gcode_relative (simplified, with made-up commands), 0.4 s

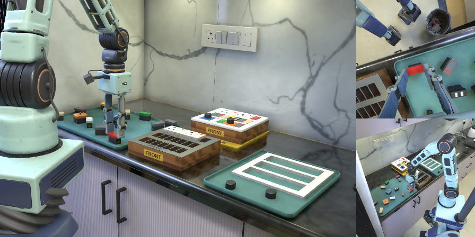R 361 -87 49, -1 0 -100, 54 84 0, 43. Base. Camera -719 -489 421, 94 18 -28, 19 -98 3

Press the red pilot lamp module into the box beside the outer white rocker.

G91 G1 X-0.3 Y-26.0 Z57.7 A0.0 B-0.1 C-9.0 S33.5
